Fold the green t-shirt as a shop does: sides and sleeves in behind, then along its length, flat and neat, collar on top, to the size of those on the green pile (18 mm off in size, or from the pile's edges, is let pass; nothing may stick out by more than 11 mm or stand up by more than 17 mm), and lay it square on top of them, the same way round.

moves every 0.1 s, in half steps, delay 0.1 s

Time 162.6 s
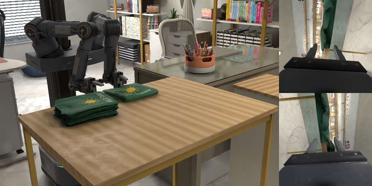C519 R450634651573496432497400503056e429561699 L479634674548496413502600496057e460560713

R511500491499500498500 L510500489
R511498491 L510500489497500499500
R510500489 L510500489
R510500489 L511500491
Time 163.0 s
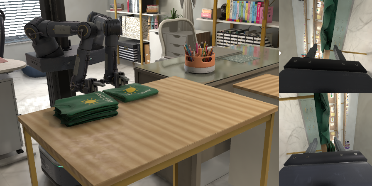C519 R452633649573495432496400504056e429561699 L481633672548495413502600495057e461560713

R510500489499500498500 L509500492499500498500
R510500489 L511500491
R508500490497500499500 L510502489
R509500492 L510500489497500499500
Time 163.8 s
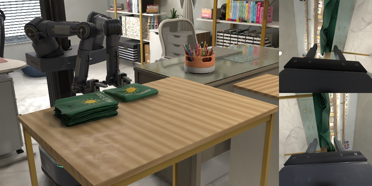C519 R455633645573493432496400505056e428561698 L484633667548493413503600494057e461560714

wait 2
R499500503
hold
L500500504
R500498504
R499496505 L499498505
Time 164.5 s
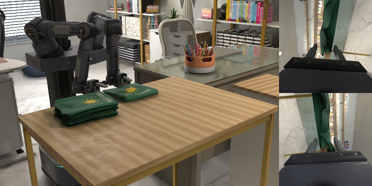C519 R455633644573493432495400505056e428561697 L484633667548493413503600494057e461560714

R499494505500502500500 L499496505
R499494505 L499494505
R499494505 L497494506
R497494506 L497496506
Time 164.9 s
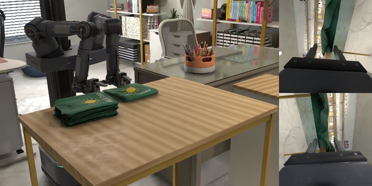C519 R455632645572493431495400505056e428560698 L484632668548493413503600494057e461559714

R497494506 L497496506
R497496506 L497496506
R497496506 L497494506
R497494506 L499494505
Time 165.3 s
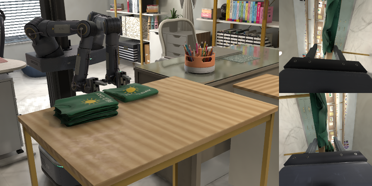C519 R454631646572493431495400505056e429559698 L483631669548493413503600494057e461558713

R499492505 L500494507
R499494505 L498494508
R499494505 L499494505
R499494505 L498494504
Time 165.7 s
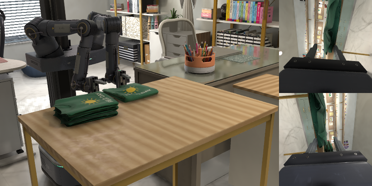C519 R453630647572493431495400505056e429558698 L483630670548493413503600494057e461557714

R499494505 L499494505
R499494505 L499494505
R499492505 L500494504
R499492503 L499494503
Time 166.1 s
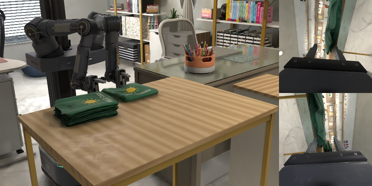C519 R453628647572493431495400505056e429556699 L482628670548493413503600494057e461555714

R501492502 L501494502
R501494502 L501494502
R501494502 L502494503
R501494502 L502496503
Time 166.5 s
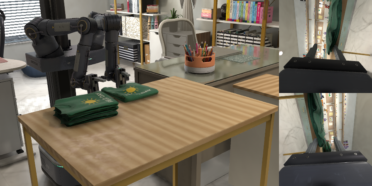C519 R453626647572493431495400505056e429555699 L482627670548493413503600494057e461554714

L501496502
hold
hold
hold
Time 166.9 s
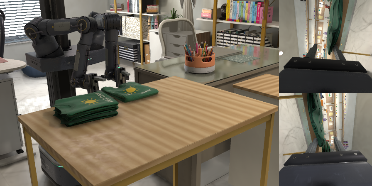C519 R453626647572493431495400505056e429554699 L482626670548493413503600494057e461553714

hold
L501502502
R503500501 L503502501
R504502500 L504502500
R505502497 L504502500
R505502497501498502500 L503502498499500498500
L503502498
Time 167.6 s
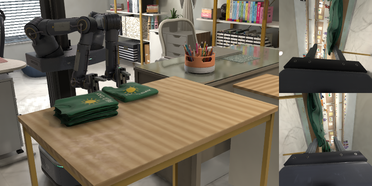C519 R454626646572493431495400505056e429554699 L483626669548493413503600494057e461553714

R503500498 L503502498
R506502499 L503502498500502500500
R506502499 L503502498
R503502501 L504502500
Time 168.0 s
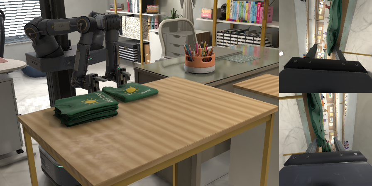C519 R454626646573494432496400504056e429554699 L484626668548493412504600494057e461553714

Le500500500
R501500502
hold
hold
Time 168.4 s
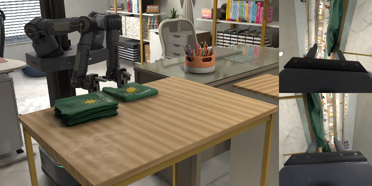C519 R455626645573494432496400504056e429554699 L484626668547493412504600494057e462553714

R499500503500500500492 L499502503500500500492
hold
R501502502 L501500502
hold
hold
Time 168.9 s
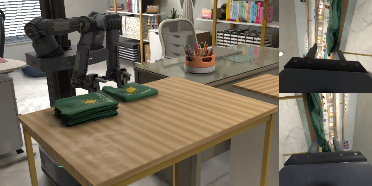C519 R455626645573494432495400504048e429554699 L484626668548493412504600494057e462553714

hold
hold
hold
R501500502500500500492 L501502502500500500492
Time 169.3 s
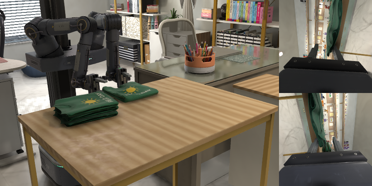C519 R455626645573494432496400504048e429554699 L484626668548493412504600494049e462553714

hold
R501502502500500500484 L502502503500500500492
R500506504 L500504504
R500508504500500500479 L500508504500500500492
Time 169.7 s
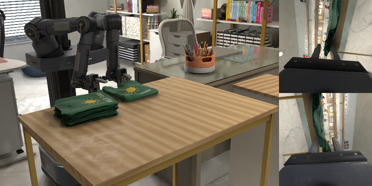C519 R455626645573494432495400504032e429554699 L484626668547493412504600494033e462553714

R501508502 L499510503
R501508502499500498492 L501510502499500498492
R501510502 L501510502
R499510503500500500493 L501510502500500500493
